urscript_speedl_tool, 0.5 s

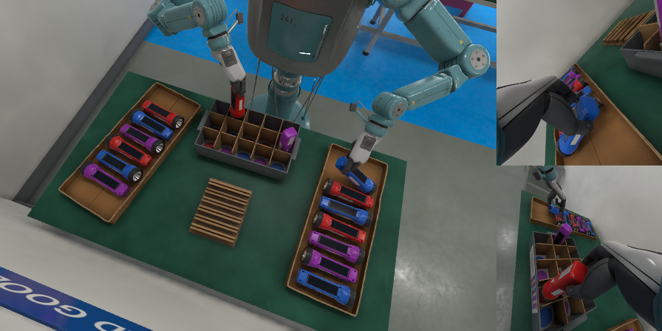R -8 636 519, 5 100 3, 45 1 -89, 22, tips 14 21 124, 15 72 125, 6 44 64. L 363 758 316, -5 99 -12, 41 13 90, 23, tips 15 -20 124, 15 -72 126, 7 -44 68. Base. Camera 1642, 4 93 38, 100 -5 0

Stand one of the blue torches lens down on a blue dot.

speedl(in_tool([-0.008, 0.002, 0.128, 0.00, 0.00, 0.00]), a=5) # right
rq_move(237) # right
set_thumb([0.000, 0.000, 0.000]) # right
set_index([0.000, 0.000, 0.000]) # right
set_middle([0.000, 0.000, 0.000]) # right
speedl(in_tool([-0.100, -0.010, -0.086, -0.19, -0.07, 0.01]), a=5) # left
rq_move(233) # left
set_thumb([0.000, 0.000, 0.000]) # left
set_index([0.000, 0.000, 0.000]) # left
set_middle([0.000, 0.000, 0.000]) # left
set_base([0.000, 0.000, 0.000])
